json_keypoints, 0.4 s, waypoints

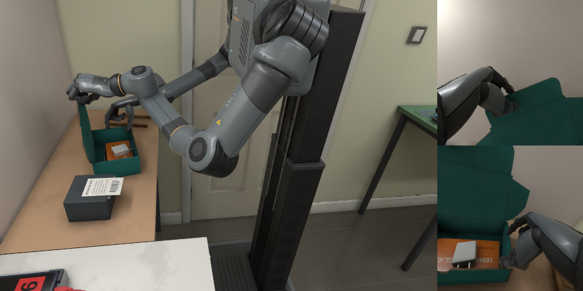R 513 -257 75, 24 42 -87, 97 -17 18, 35, tips 17 11 123, 27 82 125, 6 44 75, -13 40 67. L 586 -94 260, 60 -29 -75, -80 -16 -58, 3, tips 17 -32 124, 24 -58 125, 6 -44 75, -13 -40 67. Base. Camera 328 766 626, -18 -83 -53, -98 17 6
{"right": {"points": [484.4, -307.7, 179.6, 486.2, -252.4, 69.6, 539.5, -261.7, 79.6], "thumb": [16.7, 11.2, 123.3], "index": [26.7, 81.7, 124.9], "middle": [5.6, 43.9, 74.9], "ring": [-13.1, 40.3, 66.8]}, "left": {"points": [514.8, -59.3, 349.5, 577.3, -96.1, 253.3, 595.4, -92.5, 266.3], "thumb": [16.5, -32.0, 123.8], "index": [24.5, -58.2, 125.3], "middle": [5.6, -44.0, 75.0], "ring": [-13.1, -40.1, 66.6]}, "base": [0.0, 0.0, 0.000]}

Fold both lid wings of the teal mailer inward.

{"right": {"points": [483.4, -307.1, 172.3, 482.4, -252.7, 61.5, 539.0, -262.8, 71.3], "thumb": [13.1, 7.3, 123.3], "index": [26.4, 80.7, 124.8], "middle": [5.6, 43.9, 75.0], "ring": [-13.2, 40.3, 66.9]}, "left": {"points": [513.0, -60.5, 344.1, 576.1, -97.2, 248.4, 592.3, -94.0, 259.9], "thumb": [16.5, -38.5, 123.8], "index": [24.3, -52.1, 124.0], "middle": [5.6, -43.3, 75.7], "ring": [-13.1, -40.1, 66.7]}, "base": [0.2, 0.0, 0.000]}
